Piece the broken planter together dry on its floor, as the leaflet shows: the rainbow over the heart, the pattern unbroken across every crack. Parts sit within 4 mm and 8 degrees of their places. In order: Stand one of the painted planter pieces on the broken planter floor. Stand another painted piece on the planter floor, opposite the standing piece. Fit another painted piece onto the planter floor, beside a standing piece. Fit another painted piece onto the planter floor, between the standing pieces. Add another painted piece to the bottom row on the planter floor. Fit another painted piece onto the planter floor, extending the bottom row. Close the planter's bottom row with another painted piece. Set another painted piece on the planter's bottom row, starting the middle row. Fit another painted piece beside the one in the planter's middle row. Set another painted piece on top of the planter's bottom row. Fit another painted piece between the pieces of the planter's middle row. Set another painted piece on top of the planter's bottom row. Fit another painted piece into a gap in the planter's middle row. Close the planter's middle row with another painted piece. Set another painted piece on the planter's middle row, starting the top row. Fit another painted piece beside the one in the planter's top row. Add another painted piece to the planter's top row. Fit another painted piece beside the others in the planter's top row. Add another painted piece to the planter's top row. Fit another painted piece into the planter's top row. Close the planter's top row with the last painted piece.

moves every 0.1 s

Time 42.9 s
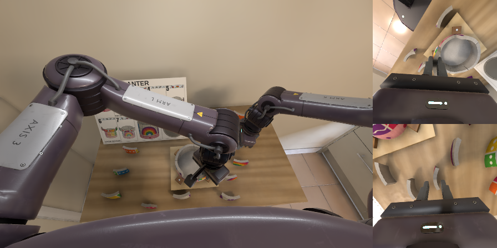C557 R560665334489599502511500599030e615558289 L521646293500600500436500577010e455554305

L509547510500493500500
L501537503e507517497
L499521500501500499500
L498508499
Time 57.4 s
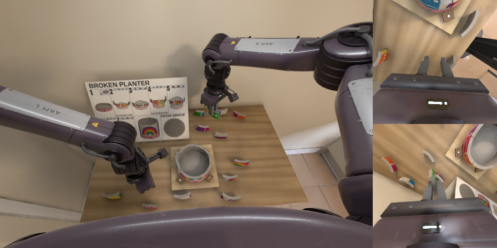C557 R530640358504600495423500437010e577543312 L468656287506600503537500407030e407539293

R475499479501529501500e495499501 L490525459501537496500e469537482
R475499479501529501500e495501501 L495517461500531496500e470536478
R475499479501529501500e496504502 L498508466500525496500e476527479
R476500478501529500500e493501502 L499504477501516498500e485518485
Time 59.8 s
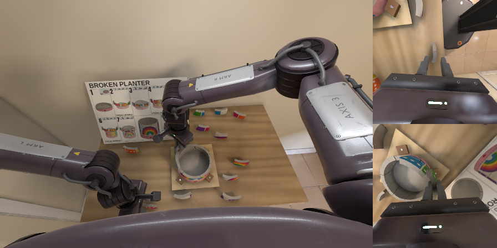C557 R496654327500600499429500570010e561550315 L466664270513599499489500401030e392558281

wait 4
R502499499 L502500499
hold
hold
hold
R502500498
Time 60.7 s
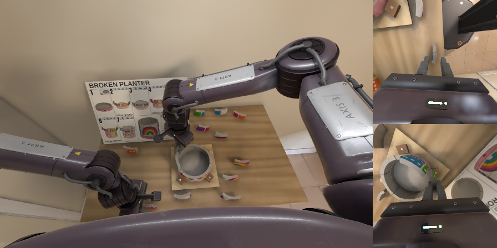C557 R496654327500600499429500570010e561550315 L466664270513599499489500401030e392558281

R503500497501501500500
R505500496
R507500495
R507502495
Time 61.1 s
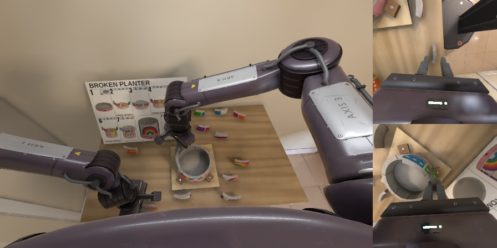C557 R498655326500600500429500571010e563550315 L466664270513599499489500401030e392558281

R506503496 L501500499
R504502497 L502504499
R502501498 L503510499e499511499
R501501498 L504516499e498519496
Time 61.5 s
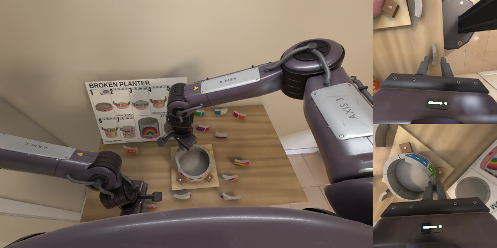C557 R499656325500600500429500571010e564551315 L467666270513599498489500401030e392561281

R501502498500500500520 L504519499500500500470e498521495
R501501499 L503516499e499518494
L503512500e499514495
L502506500e499506498
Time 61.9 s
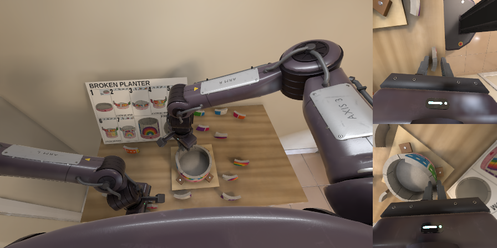C557 R499657325500600500429500571010e564551315 L468674270513599498489500401030e392569279

Le500502499
L500500499
hold
hold
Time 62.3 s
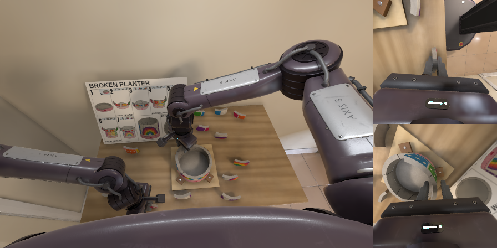C557 R499657325500600500429500571030e563552315 L468674271514599499489500401010e392569278

hold
R501493499 L501499498
R501487499 L501497499
R501481499501501500500 L501486499
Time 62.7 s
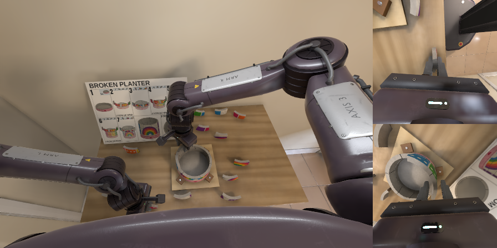C557 R499654325500600500429500571030e564550315 L468673270513599498489500401010e392569278

R504477499 L501474501500499500500
R512477497500503500500e511485498 L503465510500495501500e499479507
R521482495500506500500 L506462524500489502500e508476514
R536490494500511500500 L513468549500477504500e521478525
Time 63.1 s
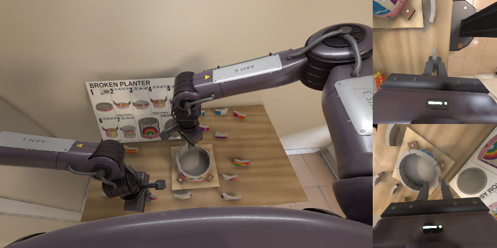C557 R506644324500600501435499576030e571544314 L470658279512599500503500400010e393561281

R548497493499514500500 L521477572499465506500
R555500493499516500500 L531485587498455507500
R557500492500517500500 L537492591497449506500e562482541
R557499490500517500500 L539497582498449504500e567482535
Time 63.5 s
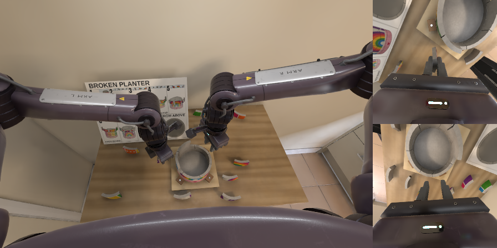C557 R526644321500600501453499588030e592544307 L480653311503600500559498419010e413554297

R557499489500517500500 L539497571499453503500e564498525
R556499489500517500500 L542499552500459501500e557509515
R554500490500517499500 L545500535501463500500e557506510
R553505490500517499500 L549500521501464500500e556506504
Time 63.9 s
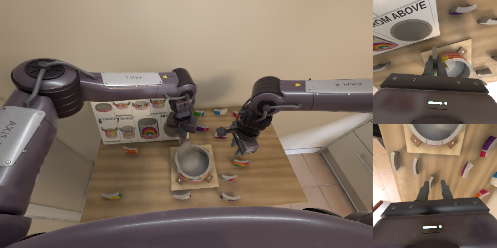C557 R554645317500600501481499598030e613545291 L502652338500600499598500479010e439555305

R552511491500516500500 L551500509501465500500e556504500
R543520493500513500500 L550501491501465500500e548506497
R531527495500510499500 L546500476501466500500
R517528496500506499500e504515494 L534502468501469500500e524508495
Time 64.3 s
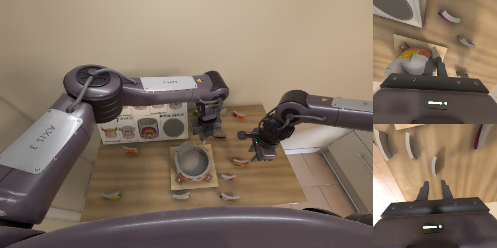C557 R571655314500600501499499600030e623550277 L523653333500600500595500531010e458558305

R505523498 L521503468500474500500e514505496
R500513499 L512504475500482499500e508506498
L506504484500490500500
L503503492500496500500
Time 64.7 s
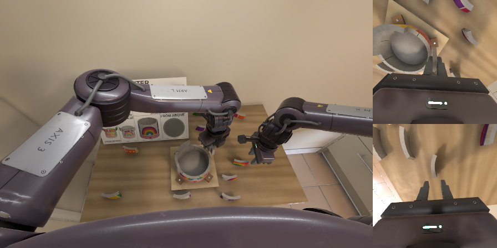C557 R572660314500600501500499600030e624553277 L529654324500600500585500552010e462559304

hold
hold
L498500499500500500500
hold
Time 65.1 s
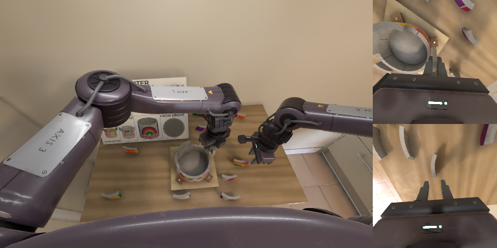C557 R572660314500600501500499600030e624552277 L529655324500600500585500552010e462560303

hold
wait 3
L498498498
R498499499
hold
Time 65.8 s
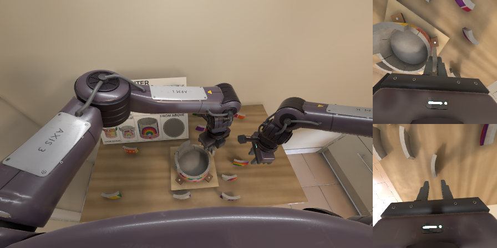C557 R572660314500600501500499600030e624552277 L529655323500600500585500552010e462560304

L498499499
hold
hold
L498499498
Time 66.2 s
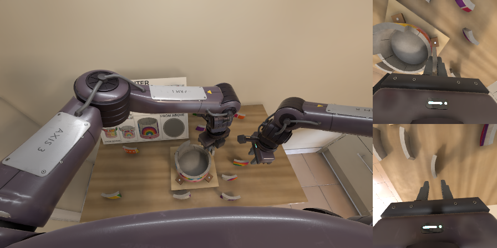C557 R572660314500600501500499600030e624552277 L528655323500600500585500552010e462560304

L496500497
L494500496
L493501495
L493501495
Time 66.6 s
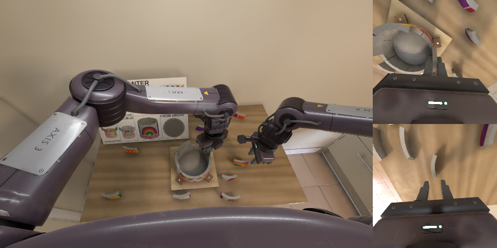C557 R572660314500600501500499600030e624552277 L526655322500600500585500552010e460560304

L493502495
L495502497
L497502498
R499500499 L498502499
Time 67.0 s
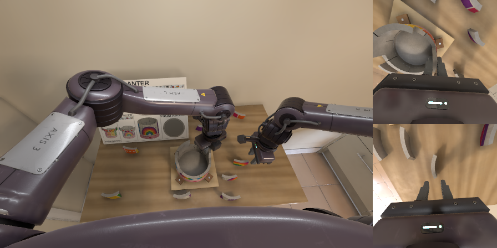C557 R572660314500600501500499600030e624553277 L525656322500600501585500552010e458561304

L498503499500500500520
hold
R499499499
L499503499
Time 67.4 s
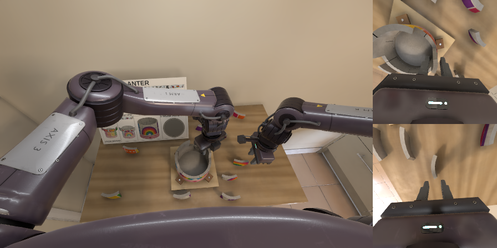C557 R572660314500600501500499600030e624553277 L525657322500600500585500552030e458561304

hold
hold
hold
hold
hold
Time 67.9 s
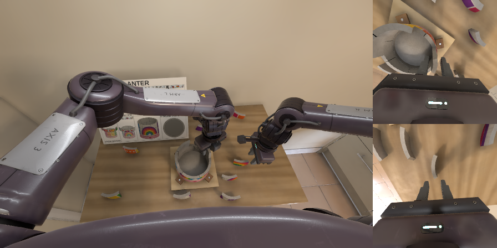C557 R572660314500600501500499600030e624553277 L525657321500600500585500552030e458561304

R494500499500500499500 L499491499
R488502498 L498481499e501486502
R484506497500500498500 L495474499500502500500e496481502
R482508498500500498500 L490472499499506500500e491481502
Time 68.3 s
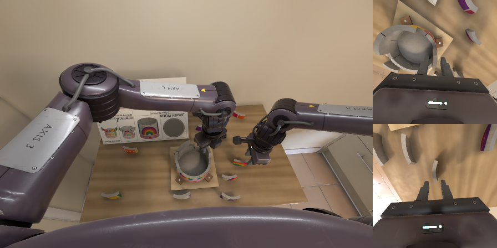C557 R567661314502600501500499600030e621553282 L524650321500600500586500551030e456556305

R487507498 L475479501499518500500
R494505499500500499500 L457490502498530500500
R497502499 L442497503497540499500
L432499504497547499500
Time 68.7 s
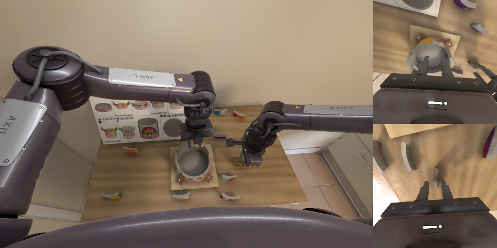C557 R564664314503600500500500600030e618554286 L507645323500600498599500511030e440549305

L428499504497551500500
L427499504497552501500
L427499505497551502500e463476485
L427500506498552503500
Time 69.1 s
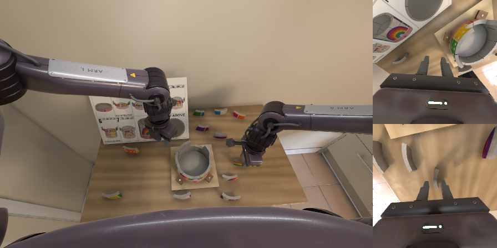C557 R565664313503600500500500600030e619554286 L475644325496600495579500438030e421539300

L428502506498551503500
L431508505498548503500
L444523504499540502500e476512489
L460537503500529502500e478535494
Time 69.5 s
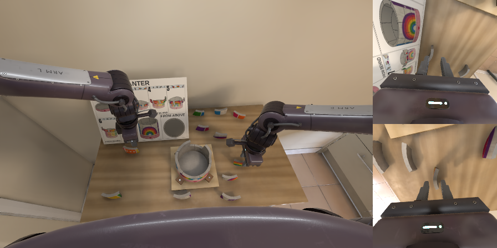C557 R565664314503600500500500600030e619554286 L447649328489599498520500402030e407536292

L477539502500516501500e486542498
L491531500500507501500e494535500
L498517499e498522500
R501500498 Le501508501
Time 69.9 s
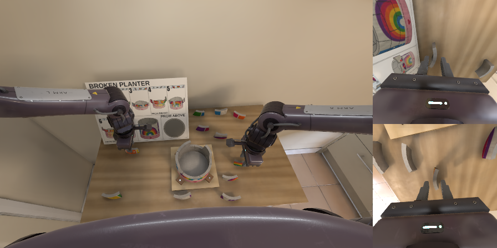C557 R565664313503600500500500600030e619554286 L441663328487599499504500400030e403550291

hold
hold
hold
L499500499
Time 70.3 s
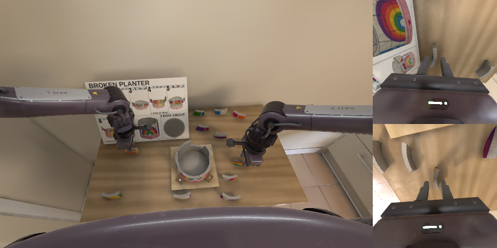C557 R565664313503600500500500600030e619554286 L441663329487599500504500400030e403550291

hold
R500499500
hold
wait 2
L500505499
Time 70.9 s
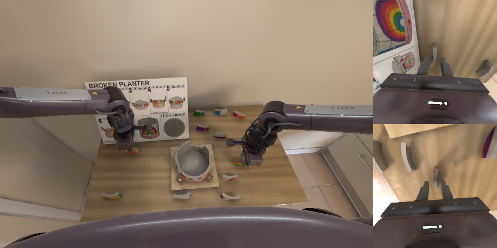C557 R565664314503600500500500600030e619554286 L441663328487599499504500400030e403550291

Re498500502 L500512499e501513501
L499518498500500499500e499519499
L497520499500500499470e501516500
L497518499e504512502
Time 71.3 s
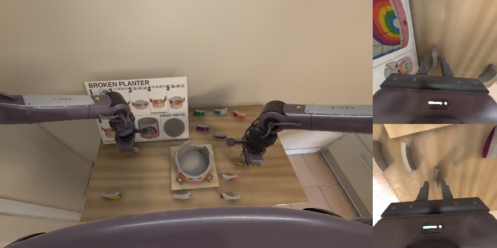C557 R565664314503600500500500600030e619554286 L440670328488599499504500400030e403556291

L498513499e504508502
L499507499e504506502
hold
hold
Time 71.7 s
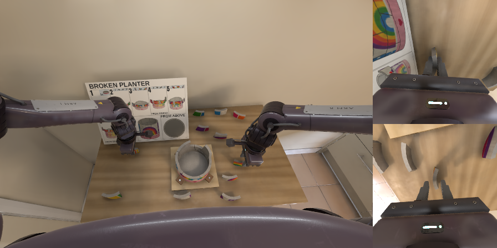C557 R565665314503600500500500600030e618555286 L440674328488599499504500400010e404559291

hold
hold
hold
L500484499
L500465499500499500500
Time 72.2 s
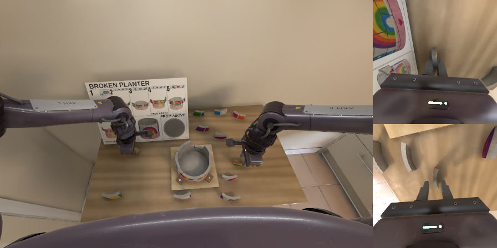C557 R565665314503600500500500600030e618555286 L440672328488599499504500400010e403557291

L503446499500496500500
L507435499500492500500
L516435500500482500500e505466501
L525446501500471499500e516464507
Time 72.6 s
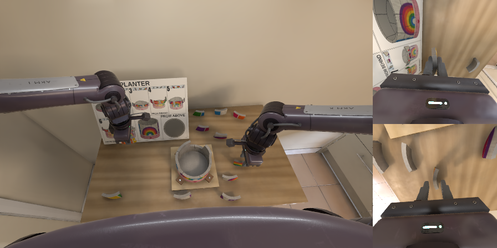C557 R565664314503600500500500600030e619555286 L444646329489599498519501402010e400544289

L536468504500460498500e525477514
L543489505500452498500e531491519
L547499505501448499500e530502519
L548499504502446499500e530505517
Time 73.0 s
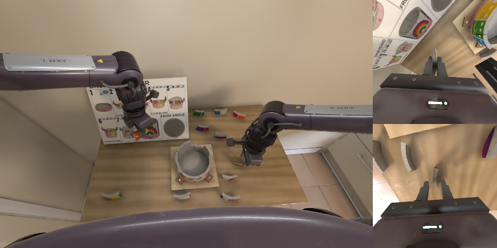C557 R565664314503600500500500600030e618554286 L461638331494600493578500437010e411538295

L548499503502446498500e526507514
L548499503503445499500e525512513
L547499503503445500500e530512513
L547499503502445500500e532506511
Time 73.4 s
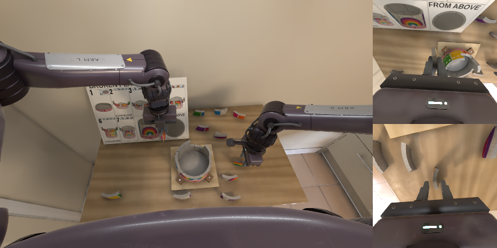C557 R565664314503600500500500600030e619554286 L483638333500600495599500515010e423542301

L547499503502445500500e538502510
L546499502502446501500e541499508
L543499499502449502500e541501506
L538501497502453502500e539500503
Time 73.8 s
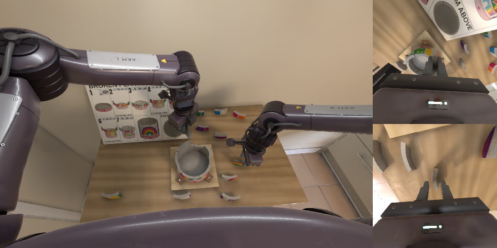C557 R565664314503600500500500600030e618554286 L504638334501600499557500582010e440542305

L530507495501463501500e531506502
L520516495501474500500e524514501
L510529496500485500500
L503537498500494500500
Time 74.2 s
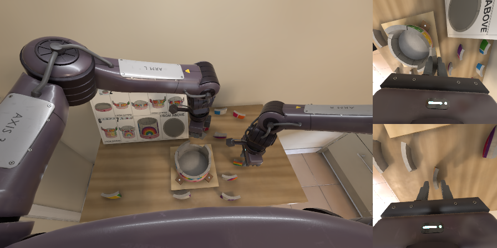C557 R564664314503600500500500600030e618554286 L514645333500600500518500598010e451547305

L500530499
L500518498
L499508498
hold
